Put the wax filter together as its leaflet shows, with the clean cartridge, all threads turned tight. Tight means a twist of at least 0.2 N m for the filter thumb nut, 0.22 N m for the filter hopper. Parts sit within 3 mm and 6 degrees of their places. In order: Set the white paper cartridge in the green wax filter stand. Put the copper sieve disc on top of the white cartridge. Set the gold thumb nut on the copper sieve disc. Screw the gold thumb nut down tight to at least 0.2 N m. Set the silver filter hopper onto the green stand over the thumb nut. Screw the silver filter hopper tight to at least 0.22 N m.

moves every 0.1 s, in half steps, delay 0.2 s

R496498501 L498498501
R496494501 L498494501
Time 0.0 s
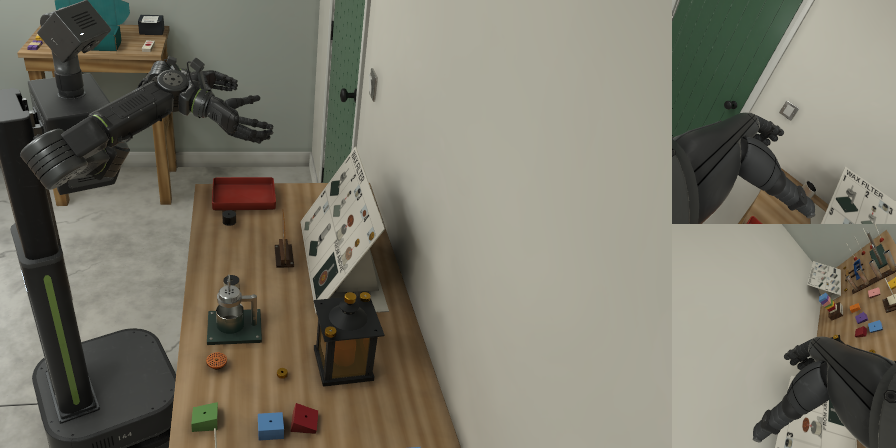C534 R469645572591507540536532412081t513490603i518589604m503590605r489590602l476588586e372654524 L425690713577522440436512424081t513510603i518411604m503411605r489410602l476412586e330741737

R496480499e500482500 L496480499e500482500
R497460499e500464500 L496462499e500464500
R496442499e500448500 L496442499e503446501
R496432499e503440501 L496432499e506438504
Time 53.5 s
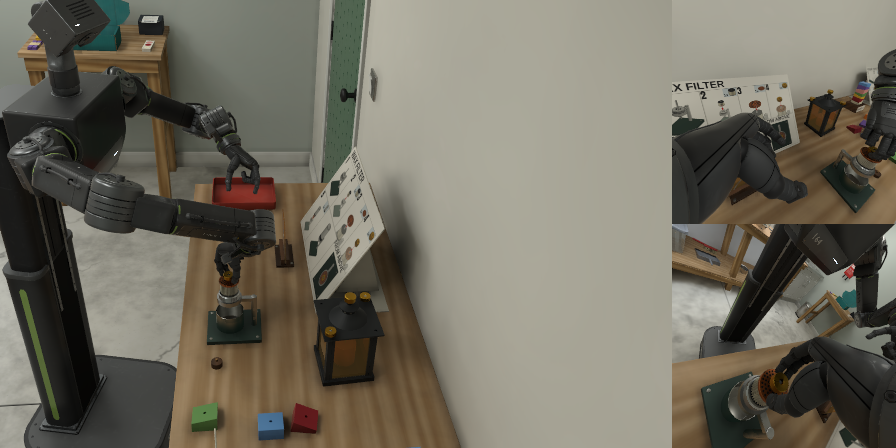C534 R454730535500600500434500575024t513521604i520558606m505557606r492534555l482533550e408659495 L454709598494571430400500508037t512495605i513427606m506463562r492467555l482468550e409711695

R499500498500534500500t501513495i498494497m500494496
R497498499500556500500r500500498
R496498499500588500500t501508498i499494499m500495499r500500498l500500498e440518442
R496498499500616500500t502509498i499493499r500500498e418532427
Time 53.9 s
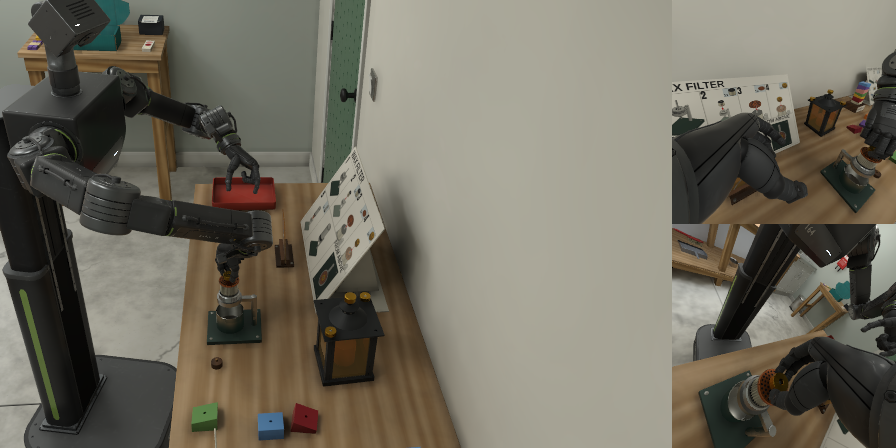C534 R454730535500600499443500582018t512526603i520556605m505556604r492534553l482533548e406659494 L454709598494571430400500508037t512495605i513427606m506463562r492467555l482468550e409711695

R496498499500634500500t502511497i499492498m499494498r500500498l501500498
R497498499499642498500t502514496m499494498r500500498l501501498
R497498499499640498500i499492498r500500498e418500452
R497498499501636497500r500500498l500500498e428498461
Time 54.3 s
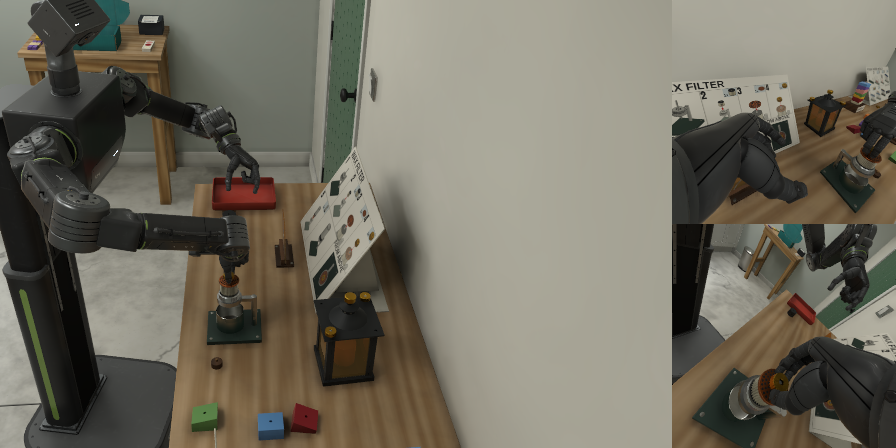C534 R454730535499600498501502600017t512526603i520556605m505555604r492534551l483533546e395662484 L454709598494571430400500508037t512495605i513427606m506463562r492467555l482468550e409711696

R496498501503630497500t502512496i499491497r499500498l500500498e444502473
R495498504503626497500e459520478
R495500504503626497500e482534489
R499498503502634495500r500501499l500501499
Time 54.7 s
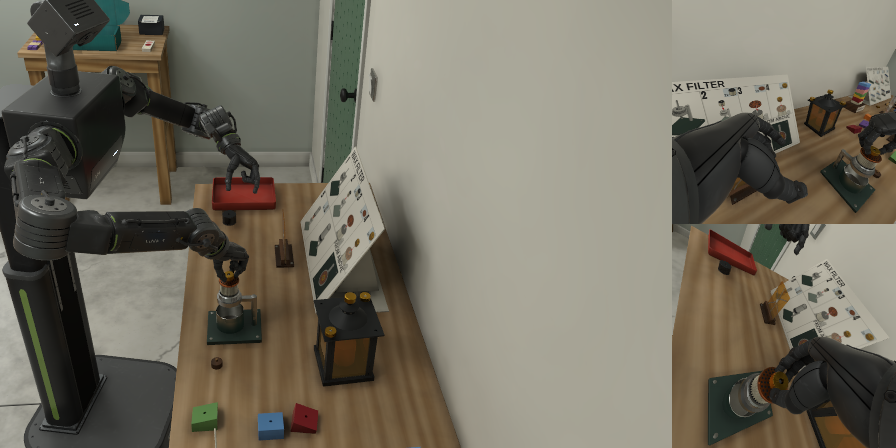C534 R453730535498600497562504578017t513527603i520557605m504555604r492534549l482534544e383662477 L454709598494571430400500508037t512495605i513427606m506463562r492467555l482468550e409711696

R499498503500642494500
R501496502499646492500e569504534
R501498504498648494500e596478554
R502498506499648496500e620426586
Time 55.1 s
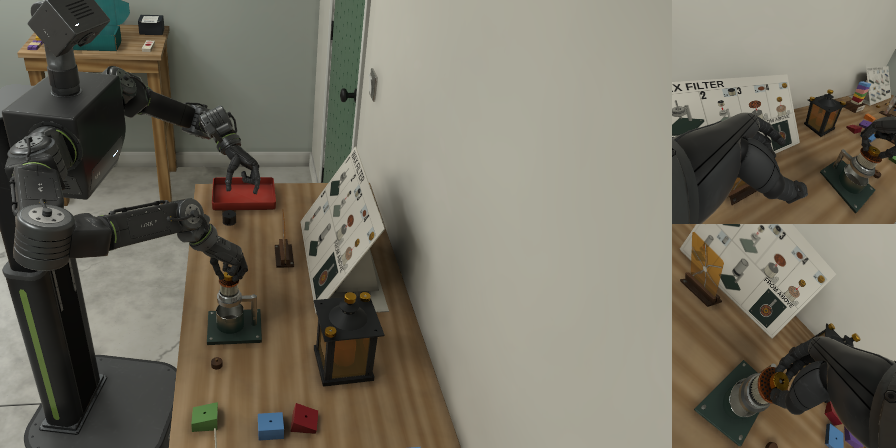C534 R453730535496600500600503509016t512527603i521556605m504555604r492535548l482535543e382666476 L454709598494571430400500508037t512495605i513427606m506463562r492467555l482468550e409711695

R501498504497648497500e632376628
R500496500493648498500t504512496r500501499e622352655
R501496497491650499500e604368669
R501494497491650499500e581402663
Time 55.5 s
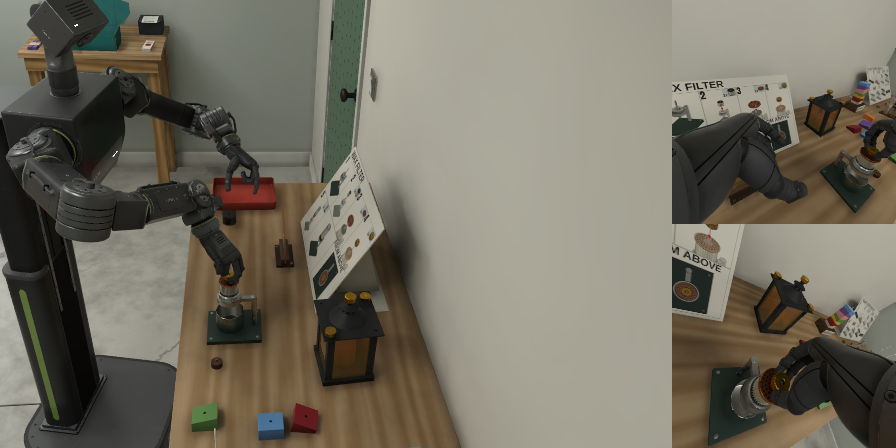C534 R453730536498600504576504435016t510527603i520556604m504555604r492535547l482535543e398658487 L454709597494571430400500508037t512495605i513427606m506463562r492467555l482468550e409711695

R499496498494642500500e560432644
R499496498496620499500t505513496r500501500e542458617
R499496498497590499500e527474586
R500496500497554499500
